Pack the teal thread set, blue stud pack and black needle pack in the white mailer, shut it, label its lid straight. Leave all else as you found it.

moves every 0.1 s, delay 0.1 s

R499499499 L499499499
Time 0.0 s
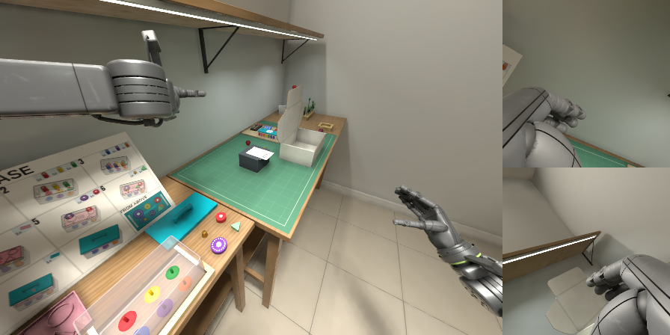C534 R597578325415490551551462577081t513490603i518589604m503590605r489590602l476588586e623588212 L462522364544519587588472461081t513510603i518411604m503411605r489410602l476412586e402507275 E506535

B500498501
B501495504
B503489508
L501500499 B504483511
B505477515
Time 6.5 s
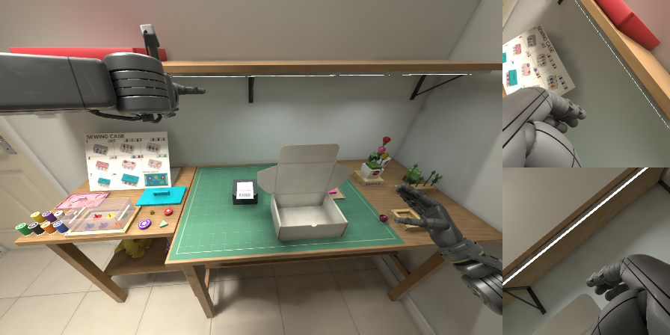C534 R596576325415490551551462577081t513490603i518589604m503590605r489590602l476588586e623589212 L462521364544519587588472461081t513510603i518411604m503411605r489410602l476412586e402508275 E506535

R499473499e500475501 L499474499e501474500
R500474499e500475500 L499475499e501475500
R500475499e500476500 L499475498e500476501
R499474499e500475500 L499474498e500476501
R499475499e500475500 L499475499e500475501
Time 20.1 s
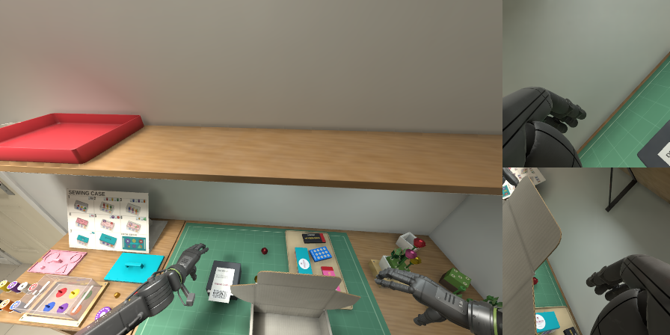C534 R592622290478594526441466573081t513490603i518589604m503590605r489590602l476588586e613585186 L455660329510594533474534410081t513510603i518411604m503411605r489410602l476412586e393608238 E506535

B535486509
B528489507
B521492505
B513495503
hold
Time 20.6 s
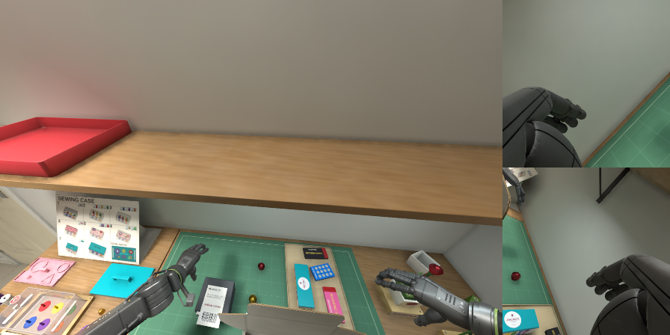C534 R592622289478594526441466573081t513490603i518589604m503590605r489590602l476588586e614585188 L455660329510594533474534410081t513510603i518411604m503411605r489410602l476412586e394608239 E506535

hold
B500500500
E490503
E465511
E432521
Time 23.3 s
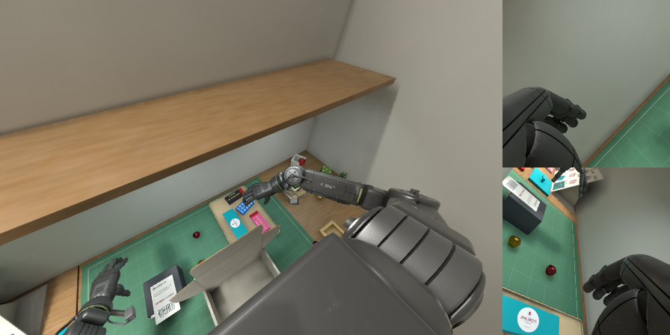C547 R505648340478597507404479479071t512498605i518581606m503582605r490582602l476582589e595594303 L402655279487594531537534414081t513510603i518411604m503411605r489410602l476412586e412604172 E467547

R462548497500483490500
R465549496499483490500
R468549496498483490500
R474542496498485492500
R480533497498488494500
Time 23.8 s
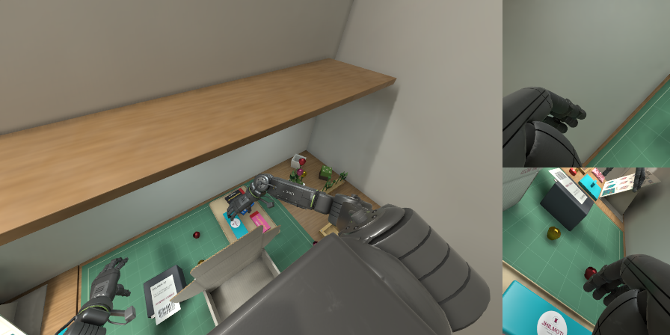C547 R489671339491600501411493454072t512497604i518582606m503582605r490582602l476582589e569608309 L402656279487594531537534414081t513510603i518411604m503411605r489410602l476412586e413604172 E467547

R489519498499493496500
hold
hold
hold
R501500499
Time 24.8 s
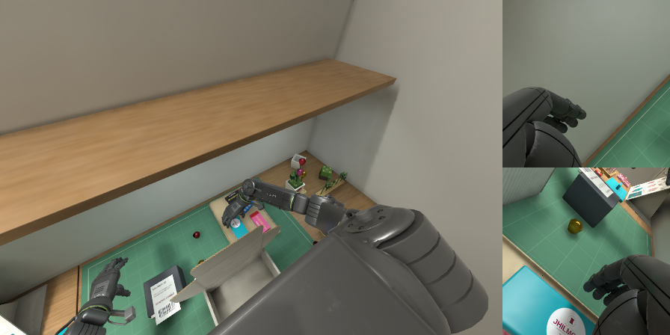C547 R484683338497600498417496445072t512497604i518582606m503582605r490582602l476582589e556611311 L402656279487594531537534414081t513510603i518411604m503411605r489410602l476412586e413604172 E467547

R501517499
R500515499
R500510499
hold
hold
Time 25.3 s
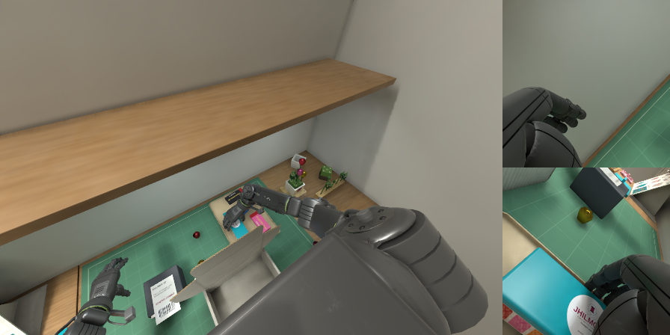C547 R484691338497600498417496445072t512497604i518582606m503582605r490582602l476582589e551613310 L402656279487594531537534414081t513510603i518411604m503411605r489410602l476412586e413604172 E467547

R501499500
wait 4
R501499500
hold
hold
hold
Rt500506500i500496500m500495500r500495500l500498501
hold
Rt500505500i500496500m500495500r500495500l500497501
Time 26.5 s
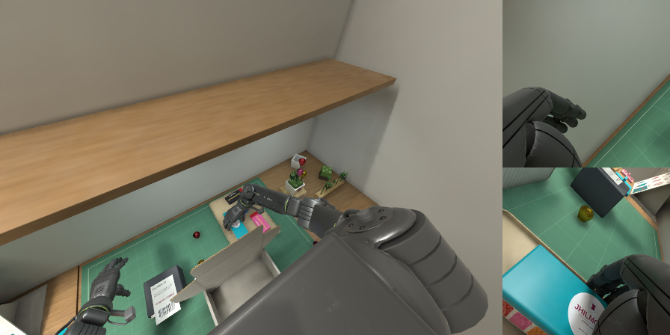C547 R484691339497600498417496445067t513500604i518579606m503580605r490580602l476582589e550613310 L402656279487594531537534414081t513510603i518411604m503411605r489410602l476412586e413604172 E467547

Rt500505500i500496500m500495500r500495500l500496502
Rt500505500i500496500m500495500r500495500
Rt500505500i500496500m500495500r500495500l500495502
Rt500505500i500496500m500495500r500499500l501492501
Rt500499500i500496500m500495500r500501500
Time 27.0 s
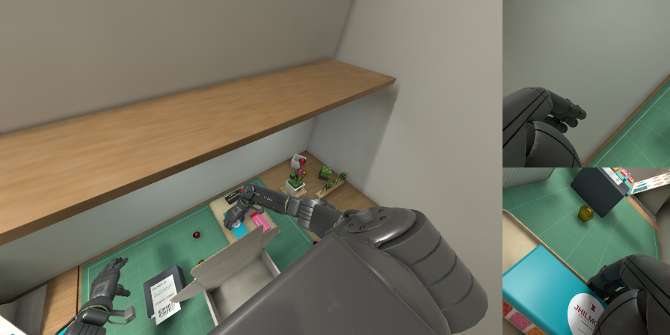C547 R484691339497600498417496445055t513506604i518574606m503573606r490573602l476576592e550613310 L402656279487594531537534414081t513510603i518411604m503411605r489410602l476412586e413604172 E467547

Rt500502500i500501500m500500499r500499500
R501499499t500508500i500499500m500500499l500501500
Rt500515500i500497500l499500500
Rt500514499i500495500m500498500r500498500
R501497499t499513499i500494500m500495500l500499500
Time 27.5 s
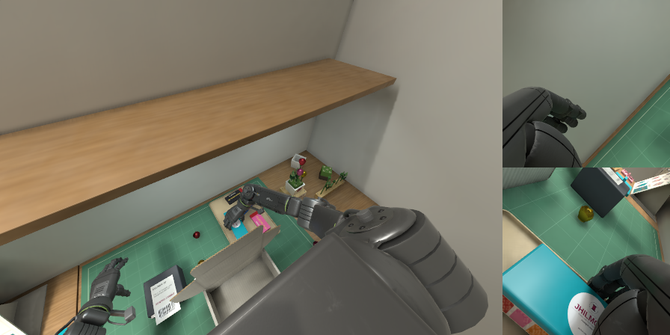C547 R484691338497600498417496445053t514508605i518573606m503573605r490573602l476572592e550613310 L402656279487594531537534414081t513510603i518411604m503411605r489410602l476412586e413604172 E467547

R501492499i500493500l501498500
R501486499t498511499
R501480500
R501476500
R500475499
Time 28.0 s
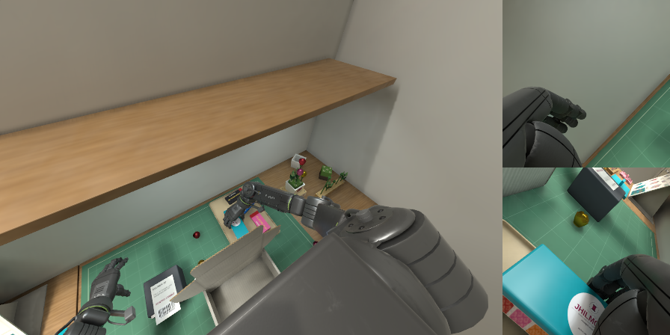C547 R484686338497600498417496445052t513507604i518572606m503571605r489573602l477572591e554612310 L402656279487594532537534414081t513510603i518411604m503411605r489410602l476412586e413604172 E467547

R501480499
R501488499
hold
hold
hold
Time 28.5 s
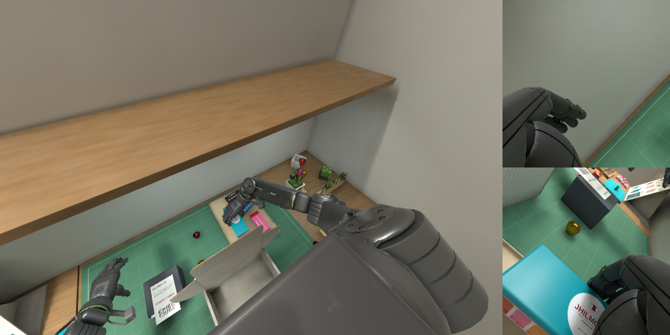C547 R484680338497600498417496445052t513507604i518572606m503571605r489573602l477572591e558610312 L402656279487594531537534414081t513510603i518411604m503411605r489410602l476412586e413604172 E467547

R506485501501500500500e510498500
R514471503503500499500
R526458506505500497500
R534452508506500496500
R543452507506500496500
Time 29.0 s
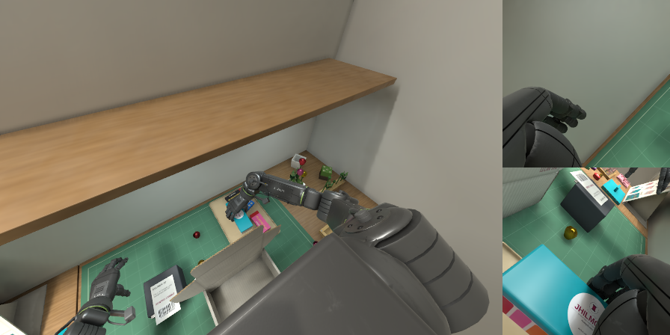C547 R490669340499600503417500445052t513507604i518572606m503571605r489573602l477572591e565608312 L403655279487594532537534414081t513510603i518411604m503411605r489410602l476412586e413604172 E467547

R549456506506501496500
R556465504504503496500
R561474502503505497500
R564482500501507497500
R566489498500508498500t498513499i500495500m501497500l500497501
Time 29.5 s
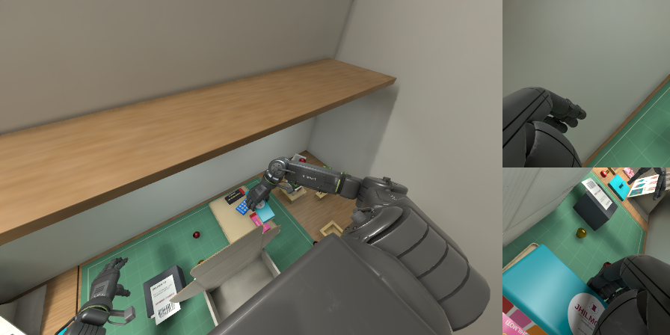C547 R514652343504599510415509449052t513507604i518572606m503571605r489573602l477572591e587593312 L402655279487594532537534414081t513510603i518411604m503411605r489410602l476412586e412604172 E467547

R566494493499509498500
R565496487499510498500
R559498476498512499500l500499500
R551501465498513499500
R540504453498515499500
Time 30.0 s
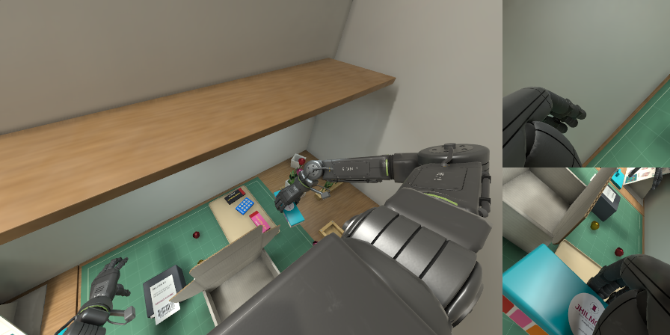C547 R542650337507599508408509463052t513507604i518572606m504571605r489573602l476572592e605562310 L402655279487594532537534414081t513510603i518411604m503411605r489410602l476412586e412604172 E467547

R531505446499518498500
R519506440499519499500
R507508436499519500500l501497501
R493510435499519502500
R480511438499520503500
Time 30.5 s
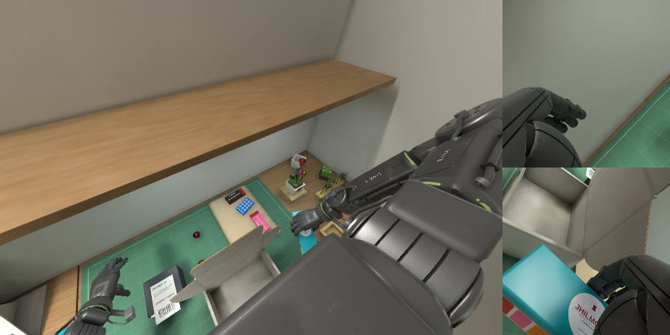C547 R552654312509600504401509489052t513507604i518572606m504571605r489573602l477572592e604542311 L402655279487594531537534414081t513510603i518411604m503411605r489410602l476412586e412604172 E467547

R468510445499521503500l500499500
R459510451499522503500
R452510458499523503500
R447510463500523504500
R444510468501523504500
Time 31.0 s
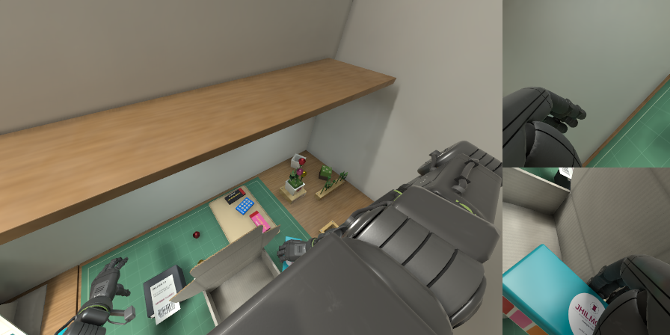C547 R535659289505600501403504523052t512508604i518572606m504571605r489573602l477572592e607561307 L402655279487594531537534414081t513510603i518411604m503411605r489410602l476412586e412604172 E467547

R442511471501522504500
R442514473501522504500e470582468
R443518474501521503500e463578462
R447526476501520503500e459569459
R454535478501517503500e459556459
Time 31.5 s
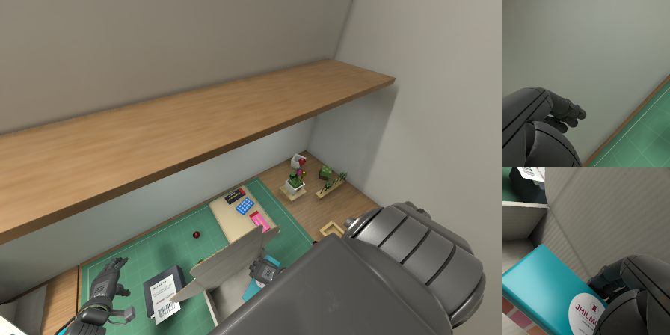C547 R509666277500600502416499555052t512508604i518572606m504571605r489573602l477572592e597597295 L402655279487594531537534414081t513510603i518411604m503411605r489410602l476412586e412604172 E467547

R470542485501511502500e468537470
R486544492
R497539498500501501500t500512499m499497499l500498501
R501531500
R501524500
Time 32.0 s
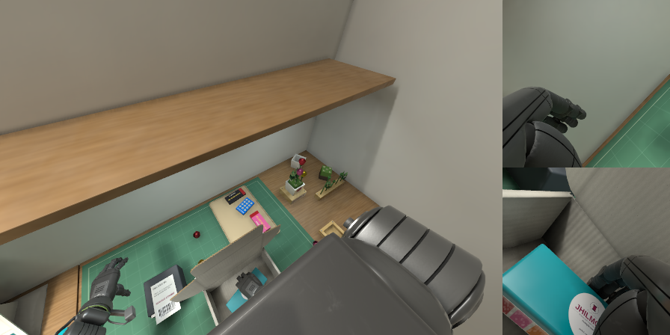C547 R499685272498600503424497565052t512508604i518572606m503571605r489573602l476572592e584614283 L402656279487594532537534414081t513510603i518411604m503411605r489410602l476412586e413604172 E467547

R501519500t500509500i500496500l501499500
R501512500t500503500i500499500m500499500r500499500l501500500
Rt500499500i500501500m500501500r500501500l500501500
Rt500499500m500502500r500502500l500502500
Rt499499500i500502500m500502500r500503500l499502500
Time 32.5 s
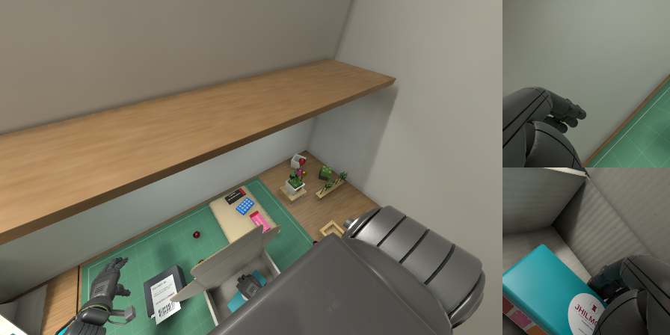C547 R499691272497600503424496565054t513506604i517573606m503572605r489573602l477573592e582616281 L402656279487594532537534414081t513510603i518411604m503411605r489410602l476412586e413604172 E467547

Rt500498500i500503500m500503500r500503500l500502499
Rt500494500i500506500m500505500r500506500l500505498
Rt500492500i500508500m500507500r500506500l500507497
Ri500504500l500506498
Rl500505498
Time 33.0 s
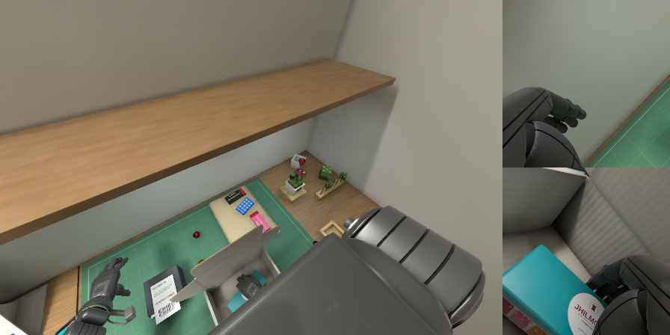C547 R499691272497600503424496565069t513499605i518581606m503579605r489581602l477578591e582616281 L402656279487594532537534414081t513510603i518411604m503411605r489410602l476412586e412604172 E467547

hold
hold
R501492500i500501500
R501482500
R500471500e507494507
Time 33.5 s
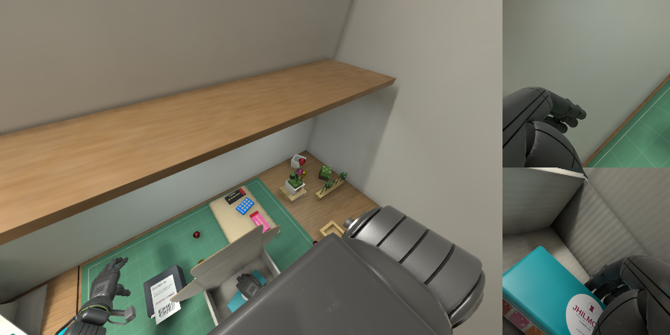C547 R499690272497600503424496565072t513497604i518581606m503581605r489581602l477582589e583616281 L402656279487594532537534414081t513510603i518411604m503411605r489410602l476412586e412604172 E467547

R503465501e510491509
R516462507499502501500e520482514
R531462515498504501500
R545468523497505502500
R553475527496505503500
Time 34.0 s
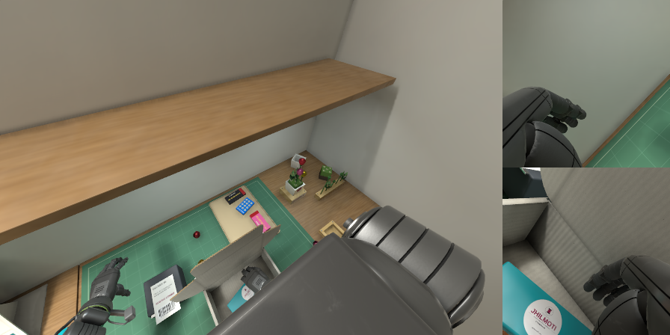C547 R506674276497600501426497567072t513497604i518582606m503581605r489581602l477582589e590609286 L402655279487594532537534414081t513510603i518411604m503411605r489410602l476412586e413604172 E467547

R557481530496506503500
R558484531496507502500
R557486534496507501500
R554489537497506499500
R548493543499506497500
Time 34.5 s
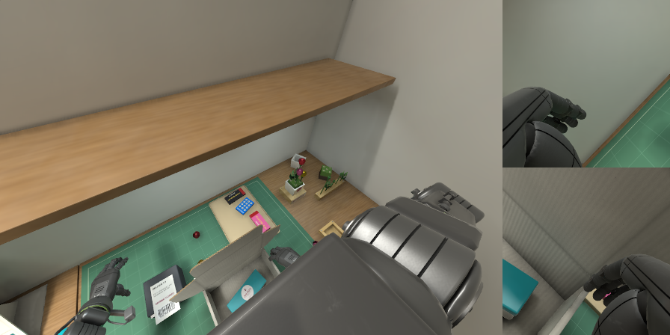C547 R530666290493600495433499574072t513497604i518582606m503581605r489581602l477582589e606582298 L402655279487594532537534414081t513510603i518411604m503411605r489410602l476412586e412604172 E467547

R540497549500506494500
R524499556501505493500
R506499560502503493500
R489496561503500496500
R477493559503498498500
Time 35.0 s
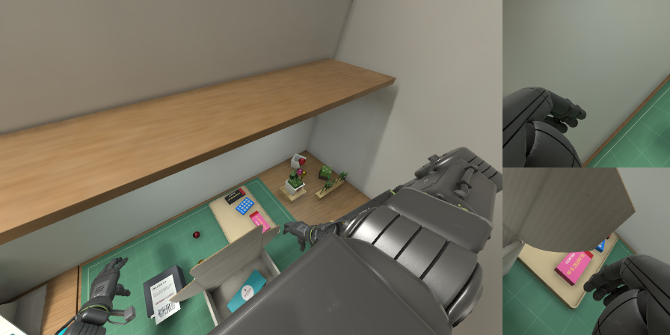C547 R543665314501600495438504579072t513497604i518582606m503581605r489581602l477582589e607564307 L402655279487594531537534414081t513510603i518411604m503411605r489410602l476412586e412604172 E467547

R468490555503497500500
R463489553503496502500
R460490551502495503500
R458494550502495503500e480527513
R455501547503494502500
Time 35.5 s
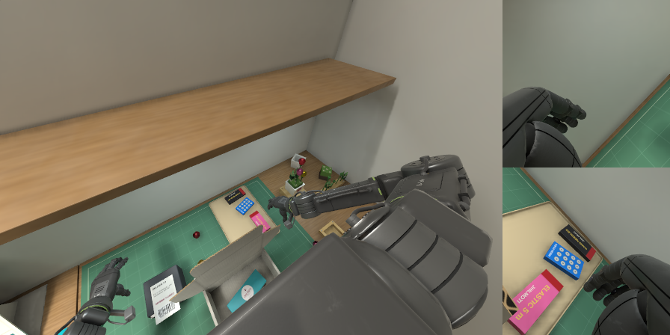C547 R528661339500600499434501575072t513497604i518582606m503581605r489581602l477582589e603570310 L402655279487594531537534414081t513510603i518411604m503411605r489410602l476412586e412604172 E467547

R454509544504494501500
R453519540504494500500
R454527536504494500500
R455535530504494499500
R458540525504494498500
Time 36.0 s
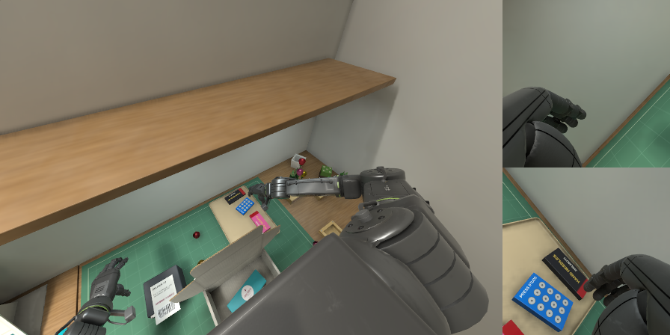C547 R507668358499600503427497568072t513497604i518582606m503581605r489581602l477582589e588587316 L402655279487594531537534414081t513510603i518411604m503411605r489410602l476412586e412604172 E467547

R465538519504495497500
R474532513504497497500
R485520506503498498500
hold
R500503498
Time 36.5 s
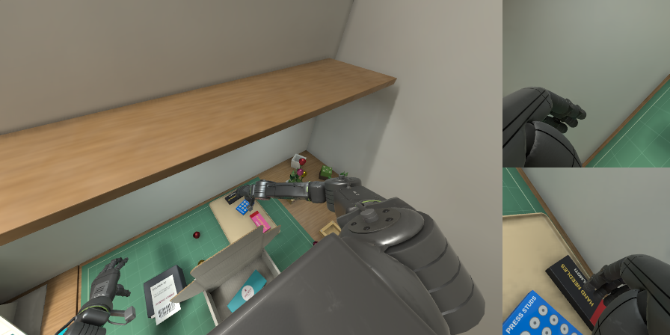C547 R494682366502600508423496563072t513497604i518582606m503581605r489581602l477582589e569599319 L403656279487594531537534414081t513510603i518411604m503411605r489410602l476412586e413604171 E467547

hold
hold
hold
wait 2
Rt500498500i501502500m501502500r500494500l500499500
Rt500496499i501505499m501505500r500471493l501484504
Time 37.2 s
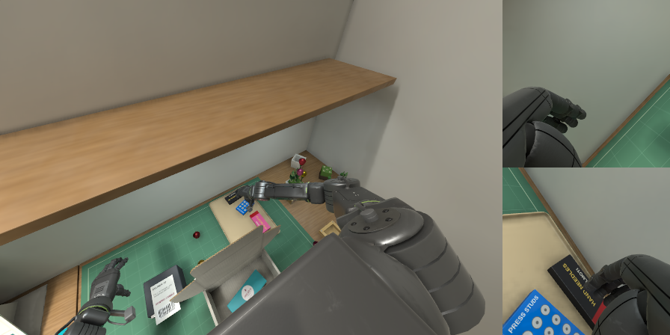C547 R494682366502600508423496563072t513497604i518582606m503581605r489581602l477582589e568600319 L402655279487594531537534414081t513510603i518411604m503411605r489410602l476412586e413604172 E467547

Rt500494499i502506499m502507500r502455474l505460494
Rt500494499i502505499m502507500r502462459l506453472
Rr502481464l503469460
Rl501491470
Rl500501485
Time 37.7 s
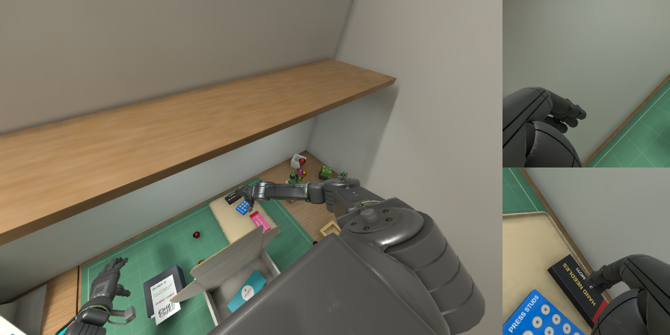C547 R494682366502600508423496563081t513490603i520589604m505589605r491534564l482531566e568600319 L402655279487594531537534414081t513510603i518411604m503411605r489410602l476412586e413604172 E467547

Rr500500498l501500497
R501503499t500505501i500495501m500495500r500500497l501501497
R501509499
R500515498i500494501m500495500
R500519499t500505500i500496500m500495500
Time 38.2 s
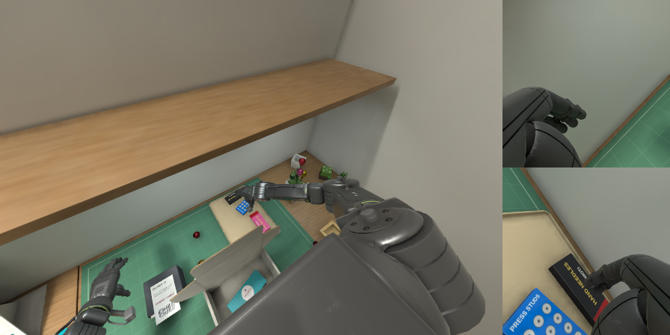C547 R494684366502600508423496563080t513493604i520585605m506586605r491533557l482533551e568601319 L402655279487594531537534414081t513510603i518411604m503411605r489410602l476412586e413604172 E467547

R500519499t500505501i500499500m500498500r500500499
R500516499t500510501i500497500m500496500r500500498l500500498
R501513499t500502500i499500500m500499500r500500499l500499500
R501512499t500505500i500497500m500497500l500499500
R501510499t500496500i500500499m500499500l500500501
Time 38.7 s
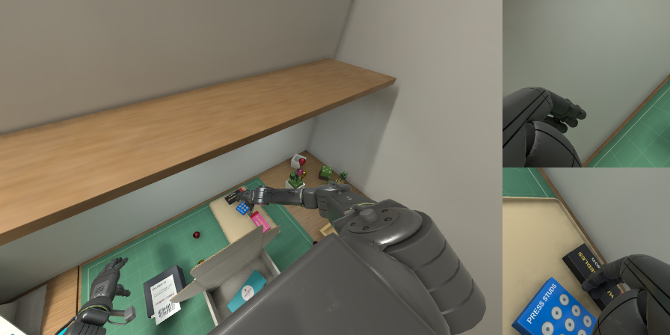C547 R494692366502600508423496563066t513502605i520580606m505581605r491533555l482533549e563604317 L402655279487594531537534414081t513510603i518411604m503411605r489410602l476412586e413604172 E467547

Rt500497500
Ri500501500m500501500
hold
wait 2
Rt500503500i500495500m500495500
hold
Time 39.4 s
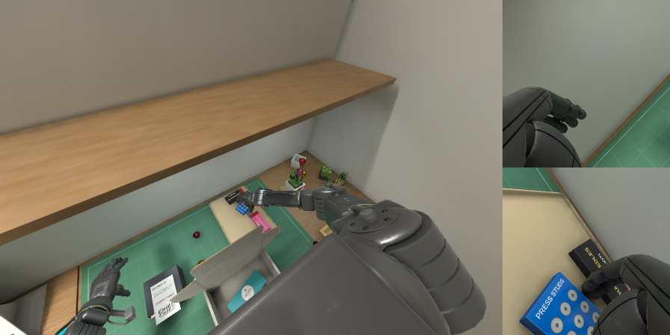C547 R494694366502600508423496563070t513498605i520580605m505581605r491533555l482533550e561606316 L402655279487594531537534414081t513510603i518411604m503411605r489410602l476412586e413604172 E467547

Rt500503500i500495500m500495500
Rt500503500i500495500m500495500
Rt500503500i500495500m500495500
Rt500503500i500495500m500495500
Rt500503500i500495500m500495500
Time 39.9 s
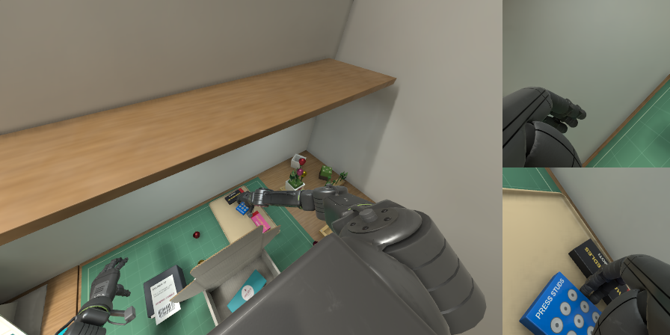C547 R494694366502600508423496563057t513503605i520572605m505573605r491533555l482533550e561606316 L402655279487594531537534414081t513510603i518411604m503411605r489410602l476412586e413604172 E467547

Rt500503500i500495500m500495500
Rt500498500i500501500m500495500
Rt500502500i500499500m500499500
Rt500508500i500497500m500498500r500501499l500500499
Rt500514500i500494500m500497499r500500497l501500498
R501497499m500496499
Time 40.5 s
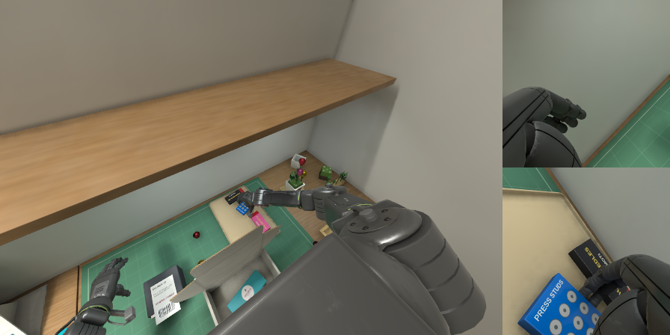C547 R494694366502600508423496563052t513504605i520569605m505569606r491534555l482533550e561606316 L402655279487594531537534414081t513510603i518411604m503411605r489410602l476412586e413604172 E467547

R501492499t501513499i499493499m500494498r500500498l501500498
R501486500m500493499r500500498l501500498
R500480499r500500498e510489508
R500477499r500500498l500500498
R500475499
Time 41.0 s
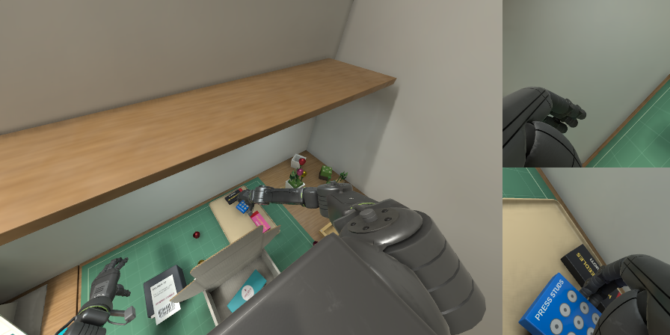C547 R494689366502600508423496563050t513505604i520568605m506568605r492533551l483533546e564604317 L402655279487594531537534414081t513510603i518411604m503411605r489410602l476412586e413604172 E467547

R501480500r500500498l500500498
R501488499
hold
Rr500501499l500501499
hold
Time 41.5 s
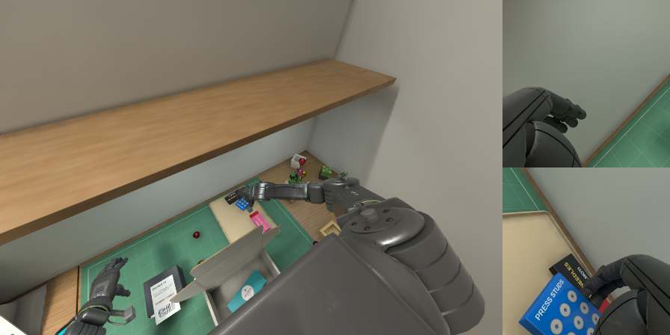C547 R494683366502600508423496563050t513505604i520568605m506568605r492533549l482533544e568600319 L402655279487594531537534414081t513510603i518411604m503411605r489410602l476412586e412604172 E467547

hold
R507487495500498499500
R515474490500495498500r500501499l500501499
R526463483501490497500
R535460477501486496500
R543463470501485496500
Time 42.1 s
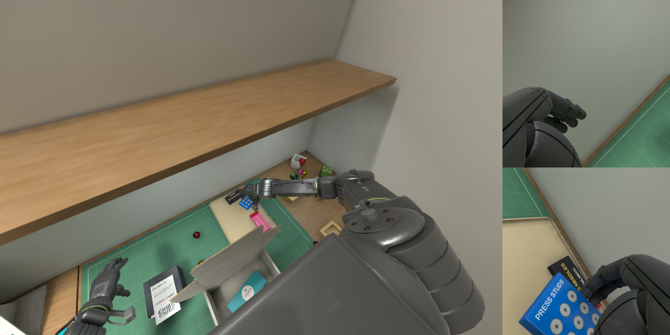C547 R499676363503600509419498559050t513505604i520568605m506568605r492535548l482535543e576594320 L403655279487594531537534414081t513510603i518411604m503411605r489410602l476412586e413604171 E467547

R547469466500485496500r499501499
R550477463500485496500
R551483461499486496500
R552489459499487496500
R552493458498487496500
